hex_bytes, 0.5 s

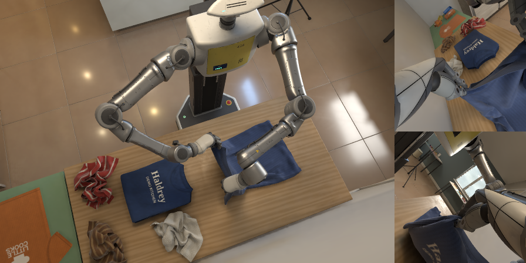R 93 1357 409, 53 85 3, 66 -44 62, 0, tips 17 41 135, 24 55 136, 7 53 136, -11 51 132. L 162 1358 215, 16 98 5, 93 -17 32, 0, tips 17 -41 135, 26 -54 136, 7 -54 136, -11 -51 132. Base. Camera 2459, 0 94 33, 100 0 0

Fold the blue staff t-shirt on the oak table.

85378F8CD800800800FFF8008008008008008008008008008008008007FD7D18EB800800800FE8800800800800800800800800800800800800800800800
